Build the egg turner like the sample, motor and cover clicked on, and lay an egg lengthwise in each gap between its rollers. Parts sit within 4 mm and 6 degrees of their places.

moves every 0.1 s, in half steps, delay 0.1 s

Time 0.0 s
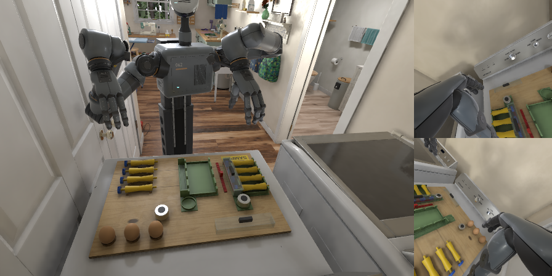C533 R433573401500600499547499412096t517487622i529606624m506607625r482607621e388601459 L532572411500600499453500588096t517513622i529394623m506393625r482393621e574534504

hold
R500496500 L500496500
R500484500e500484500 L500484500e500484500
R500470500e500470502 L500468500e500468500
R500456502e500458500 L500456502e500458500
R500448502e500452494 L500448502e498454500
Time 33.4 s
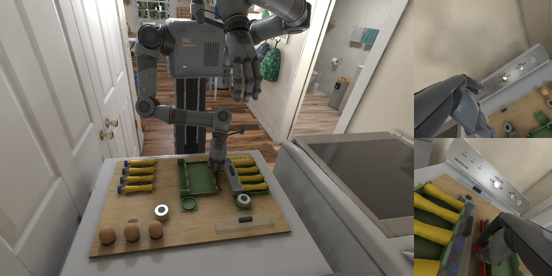C533 R518639411495600495483494402001t515532624i524555625m506544565r487541557e439598468 L519542386499600499473500596096t517513622i529394623m506393625r482393621e580505468

R496462499502504486500m500501499r500501499
R496468499502502488500
R498480500501500492500
hold
hold
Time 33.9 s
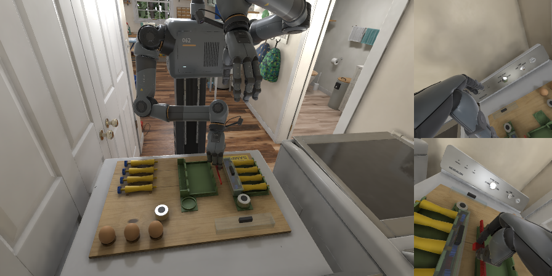C533 R518631411505600496480497402002t515532624i524555625m506545563r486543556e436599470 L519542386499600499473500596096t517513622i529394623m506393625r482393621e580505468

R469496495502500489500e459500509
R438492490504500475500e419500526
R417490487505502467500e399498541
R410488484506502465500
R408492485506500465500
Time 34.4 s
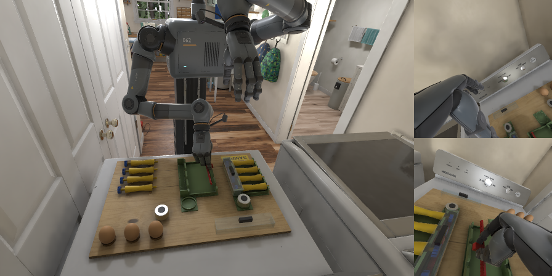C533 R505629409524597498480503402002t515532624i524555625m506545563r486543556e422599475 L519542386499600499473500596096t517513622i529394623m506393625r482393621e581504468

R411496486506500465500
R413500486506502463500
R414506484506502463500
R418512485506502464500e431462550
R429518487506502465500
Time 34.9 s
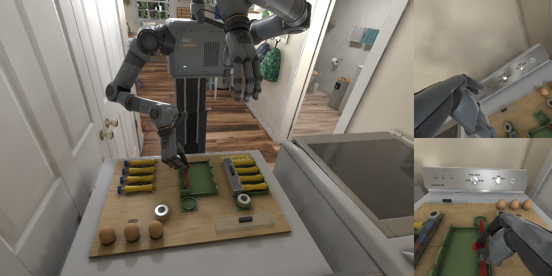C533 R482629405555584504483516403002t515532624i524555625m506545563r486543556e398593492 L519542386499600499473500596096t517513622i529394623m506393625r482393621e580504468

R448530490506502465500
R467538495505502469500
R481544497503502481500
R494546499501500492500
R500530500
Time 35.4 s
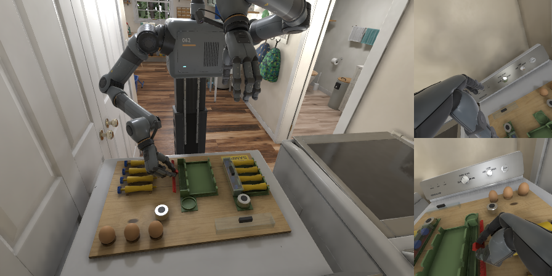C533 R472638403574567506487524404002t515532624i524555625m506545563r486543556e389587499 L519542386499600499473500596096t517513622i529394623m506393625r482393621e580504468

R500510500
hold
hold
R500506502
R500514502t504509498i499490497
R500512500t501503499i499497499
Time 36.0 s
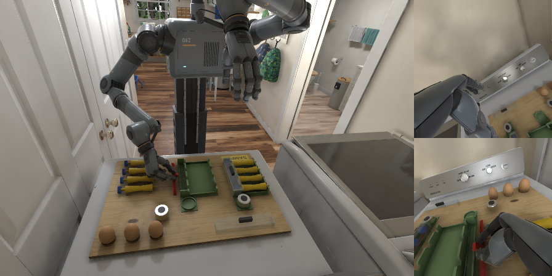C533 R472641403575566507488523404002t515532624i524555625m506545563r486543556e390588499 L519542386500600499473500596096t517513622i529394623m506393625r482393621e580504468

Rt500499500i500501500
Rt500499500
Rt500499500i500502500
Rt500498500i500502500
Rt501495499i501507499m500500502r500499502
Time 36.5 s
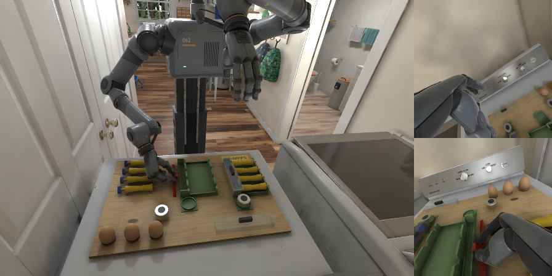C533 R472643403574566507488523404005t515530624i524557626m506545563r486543556e390588499 L519542386500600499473500596096t517513622i529394623m506393625r482393621e580504468

Rt501493499i501510499m500499506r500499505
Rt502496500m500498507r500498508
Rt501499500i500505500m500499507r500498506
R500498500500500502500i500501500m500500506r500499505
R502492502500498512500r500500503
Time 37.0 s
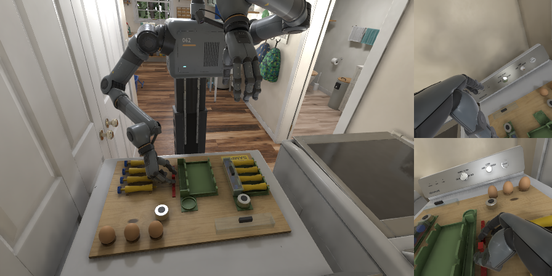C533 R472643403574566507488523404015t516524624i525567625m506543570r487540563e390588499 L519542386499600499473500596096t517513622i529394623m506393625r482393621e580504468

R502484502498496523500
R502482502497496531500
R502486500496496535500r500500501
R502488500496496535500m500500501
R502490500496496535500
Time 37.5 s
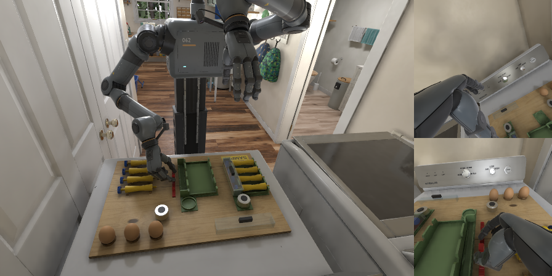C533 R472640404558581507485519403014t517525623i525567625m506543574r487540566e392589496 L519542386500600499473500596096t517513622i529394623m506393625r482393621e580504468

R502490502496496535500
R502492502496496535500e508500464
R502492500497496529500
R500494500497496521500
R500496500500498512500
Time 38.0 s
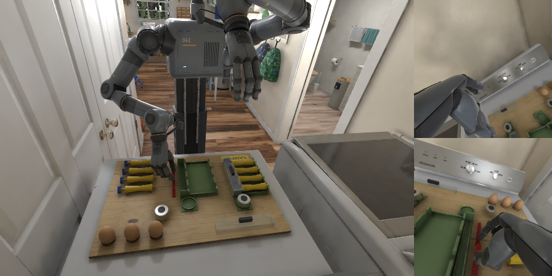C533 R472638404530595505484510402014t517525623i525567625m506543575r487540567e394590489 L519542386500600499473500596096t517513622i529394623m506393625r482393621e580505468

hold
hold
hold
hold
R502500500e517518519
Re536534537
